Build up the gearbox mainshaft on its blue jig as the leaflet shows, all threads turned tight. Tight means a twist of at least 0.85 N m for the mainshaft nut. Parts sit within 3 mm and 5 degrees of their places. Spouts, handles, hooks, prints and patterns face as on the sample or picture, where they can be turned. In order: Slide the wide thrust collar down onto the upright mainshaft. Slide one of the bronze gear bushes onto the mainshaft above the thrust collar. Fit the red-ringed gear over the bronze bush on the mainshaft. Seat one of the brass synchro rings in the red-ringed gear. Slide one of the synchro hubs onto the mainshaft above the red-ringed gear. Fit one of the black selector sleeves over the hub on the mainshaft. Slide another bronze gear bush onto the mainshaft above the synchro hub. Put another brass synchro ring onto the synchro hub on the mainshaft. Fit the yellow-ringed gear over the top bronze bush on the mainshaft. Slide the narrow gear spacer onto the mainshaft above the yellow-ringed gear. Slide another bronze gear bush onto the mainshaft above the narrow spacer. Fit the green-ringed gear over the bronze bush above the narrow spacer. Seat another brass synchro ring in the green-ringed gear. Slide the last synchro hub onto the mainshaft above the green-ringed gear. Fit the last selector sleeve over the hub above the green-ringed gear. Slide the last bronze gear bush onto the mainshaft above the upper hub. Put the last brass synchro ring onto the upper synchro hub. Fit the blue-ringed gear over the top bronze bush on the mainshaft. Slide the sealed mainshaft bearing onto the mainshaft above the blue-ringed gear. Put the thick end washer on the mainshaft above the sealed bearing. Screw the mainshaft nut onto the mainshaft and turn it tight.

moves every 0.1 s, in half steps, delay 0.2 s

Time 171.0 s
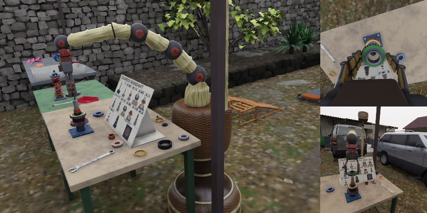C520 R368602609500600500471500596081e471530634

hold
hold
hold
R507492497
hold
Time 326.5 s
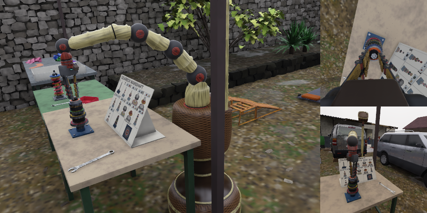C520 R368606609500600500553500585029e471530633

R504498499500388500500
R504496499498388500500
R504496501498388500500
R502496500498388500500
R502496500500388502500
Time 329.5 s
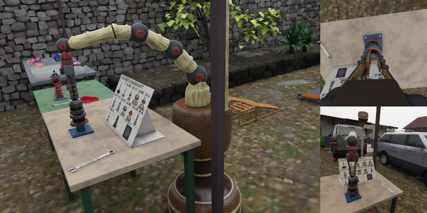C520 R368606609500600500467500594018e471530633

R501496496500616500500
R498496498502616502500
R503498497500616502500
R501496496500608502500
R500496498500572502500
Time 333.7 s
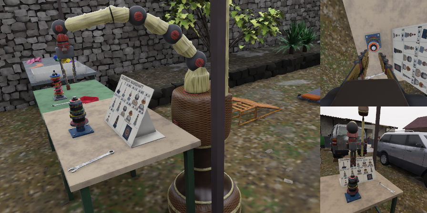C520 R368582609500600500592500539034e471507633

R515524460500444500500
R519530451500430500500
R519532447500424500500
R519534447500422500500
R519534447500422500500
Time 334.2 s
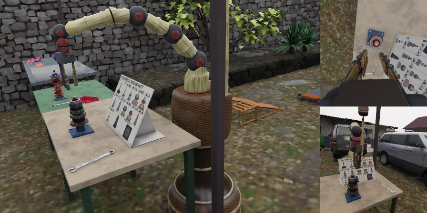C520 R371589600500600500567500574040e472507630

R517534446500422500500
R517536446498420500500
R519536449498420500500
R519536449498422500500
R517534448500422502500
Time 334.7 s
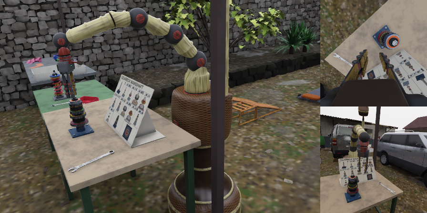C520 R375598586500600501503499600040e472510623

R517534446500422502500
R517534448498422500500
R519534449498422500500
R517536450498422500500
R519536449500420500500
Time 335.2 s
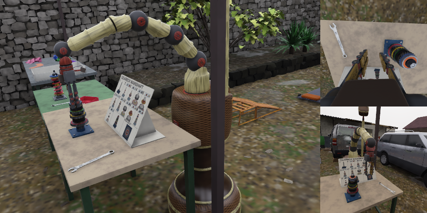C520 R379608572500600501439499579040e473513616

R517534448500420500500
R517532446498422500500
R517534450498422500500
R517536450498422500500
R517534450500422502500
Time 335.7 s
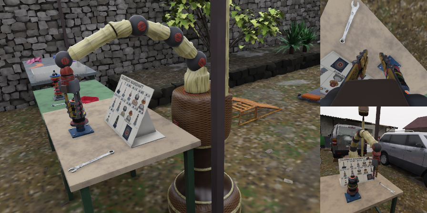C520 R384618559500600501402500522040e472519609

R517534448500422502500
R517534448498422500500
R517534450498420500500
R517536450498420500500
R517534450500422500500
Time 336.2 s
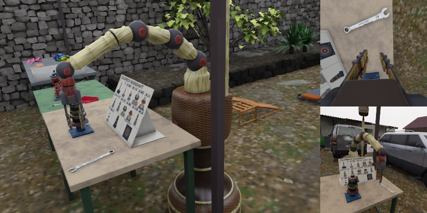C520 R388628545500600500411500454040e472525601

R517534448500422500500
R517534450498422500500
R517536450498422500500
R516534452498422500500
R517534448498422500500
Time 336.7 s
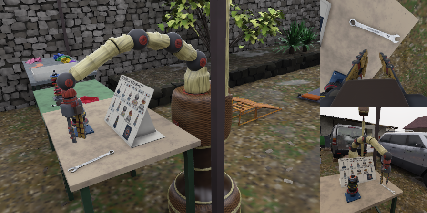C520 R391637533500600501455500411040e472534593

R517534448498422500500
R516534452500424500500
R518532455500426500500
R514524462498438502500
R510518473498456502500
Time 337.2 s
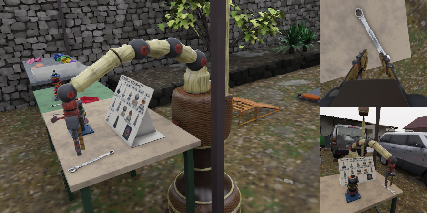C520 R396647518500600501528501404040e472546584

R507508487498476500500
R502502498498490500500
R502496502
hold
hold
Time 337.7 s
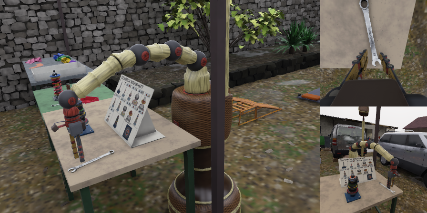C520 R397651512499600500554500416040e473552581

R507510506500500500500
R510524508
R510534508
R507534506
R505530505
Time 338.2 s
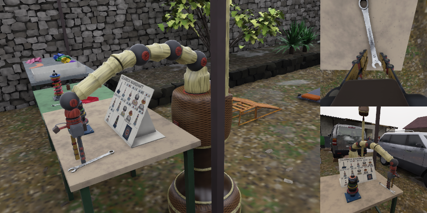C520 R398655513500600500554500416040e473552581

R503522505
R501508504
hold
hold
R502502502500500500460
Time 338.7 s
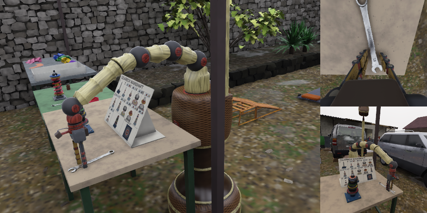C520 R399660513499600500554500416040e473555580

hold
hold
hold
hold
hold
hold
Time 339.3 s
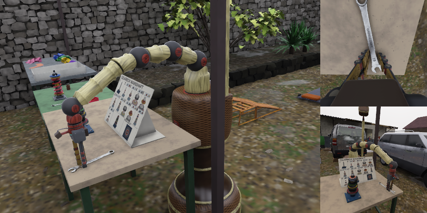C520 R399660513499600499554500416031e472555580

R503500507
hold
hold
hold
hold
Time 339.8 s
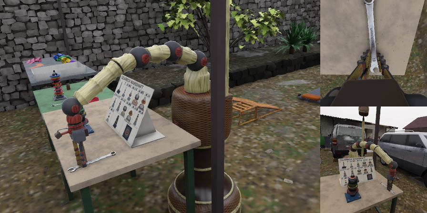C520 R399661513499600499554500416020e472555580

R503482507502506500500
R502460509502512500500
R499426516500518500500
R494404529500526500500
R489412545500540500500
R484430554500554498500
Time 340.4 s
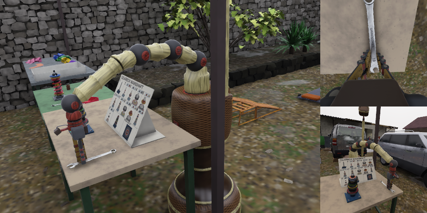C520 R398655514499600500547501412019e473550582

R480446567500564498500
R473444580500568500500
R470442592500570500500
R469438596500570500500
R471440598500570498500
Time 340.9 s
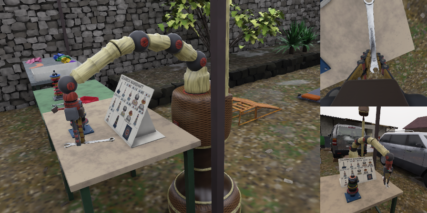C520 R393638528499600500502500400019e473535591

R469440596502568498500
R469440596502568500500
R469440596502568500500
R471442598500570500500
R469442598500570500500
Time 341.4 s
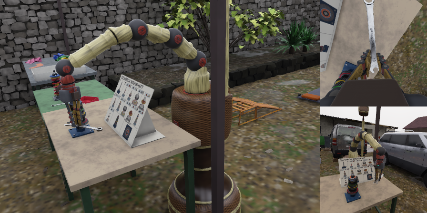C520 R385624552499600500444499417019e472522605

R468442595500570500500
R468442593500568500500
R471446588500566500500
R477454579500560500500
R486478556500544498500
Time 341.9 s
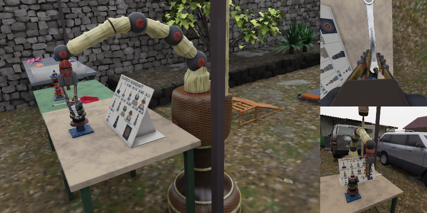C520 R377611574499600500408499460019e471514618

R491498531500526500500
R498508512
R502502502502502500500
hold
R504494499
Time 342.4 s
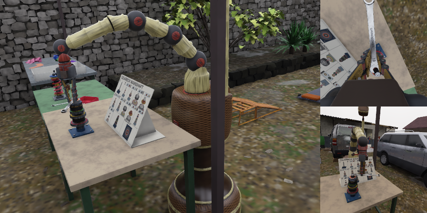C520 R372606589499600500400499499019e470513623

hold
hold
hold
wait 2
R501496506
R498496512498498500500
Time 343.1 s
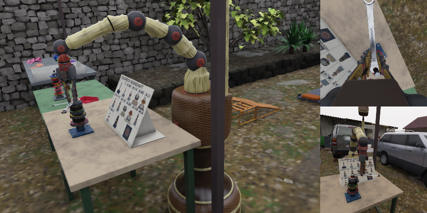C520 R372606588500600501400500498019e469513623

R497496516
R497496516
R496496518
R497496516
hold
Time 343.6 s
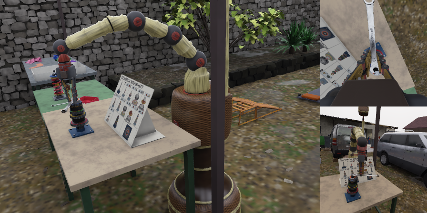C520 R371606591500600500400500498019e469514624

hold
hold
R501494504
R500494508
R500494510
R498496510500500502500
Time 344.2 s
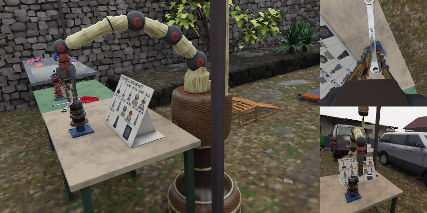C520 R370606593500600500400500498019e468514625

R497496505500508502500
R493496503500516500500
R491496502500522500500
R491496502500522500500
R493496503
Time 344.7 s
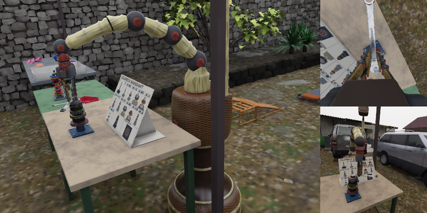C520 R369606594500600500400500503020e468514626

hold
hold
R495496503500510502500
R493496503500514502500
R493496505500516500500
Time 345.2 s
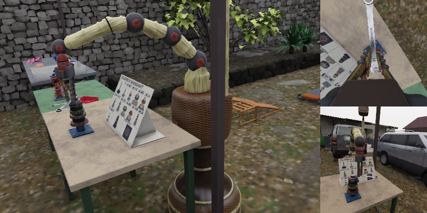C520 R368606594500600500401500512020e467515626

R493496505500516500500
hold
hold
hold
R495496505500514502500
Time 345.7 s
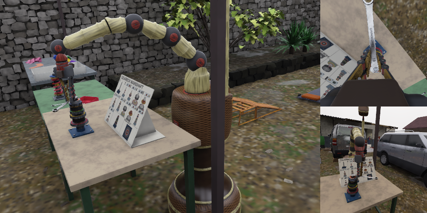C520 R367606594500600500402500521020e466517626

R491496504500520502500
R491496504502520502500
hold
hold
R487496505499518504500
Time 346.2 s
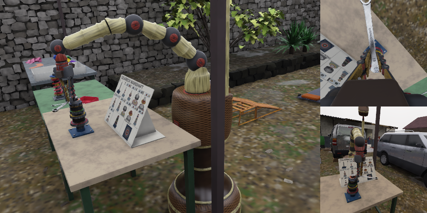C520 R367606594501600500403501525021e465518626

R484496507499522504500
R484496507499520504500
hold
hold
R487494505501508506500
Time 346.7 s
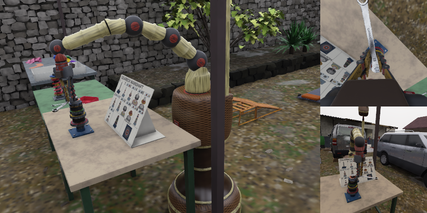C520 R367606594502600500405502530022e464519625

R489494504501502506500
R495494503501492506500
R500494502501486506500
R504494501499486506500
R505494495499490504500
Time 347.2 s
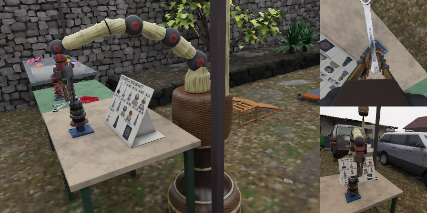C520 R367606594502600500403502525021e464519625

R506494483
R506494471
R507494467
R507492469500496502500
R507480475500492502500
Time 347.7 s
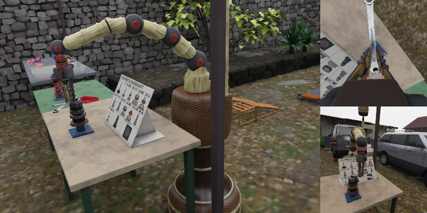C520 R368606590500600500402500518019e466517624

R511472478500484500500
R519488467500466500500
R525518448498446500500
R531544429498432500500
R534552415500428500500
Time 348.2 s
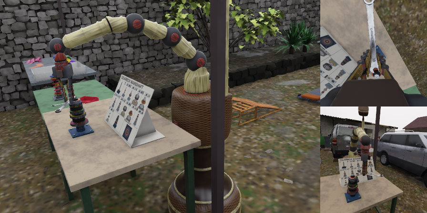C520 R369603584499600500400499505019e467516621

R537556412500426500500
R539556412500426500500
R539554414498426502500
R539554414498428500500
R537554414498428500500
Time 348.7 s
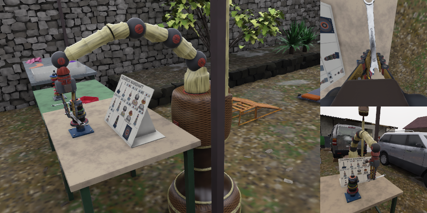C520 R379619561500600501420500440019e469522610

R537556414498426500500
R537556414498426500500
R537556414498426500500
R537554414498426500500
R536554416498426500500
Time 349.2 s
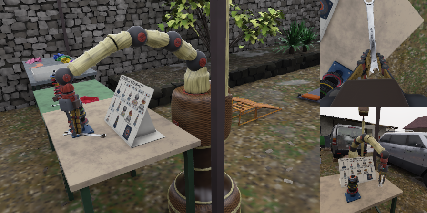C520 R388634538500600501473501404019e471531597

R536552418498426500500
R533552423498430500500
R527560442498442500500
R518564465498456500500
R509556486498472500500
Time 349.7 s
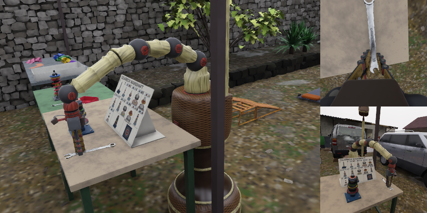C520 R397649516499600501536501407019e473546584

R502540498498482500500
R501518504
hold
hold
R501496504500500500500
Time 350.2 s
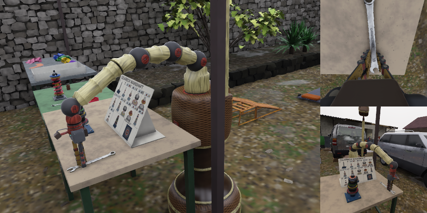C520 R398661513500600500553500415019e472556580

hold
R501496504500500500521
hold
hold
hold
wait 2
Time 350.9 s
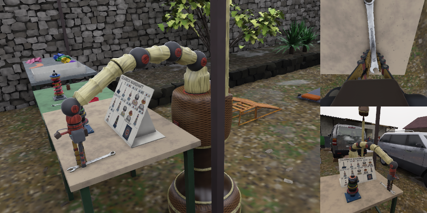C520 R398661513499600500553500415020e472556580

R503498503
hold
hold
hold
R503488503
R503470503
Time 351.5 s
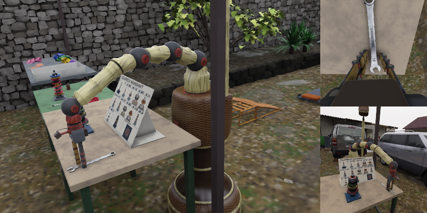C520 R398660513499600500553500415040e472556580

R502442502500500500540
R501412504500500500540
R501396504500500500540
R503390505500500500540
R503408503500500500540
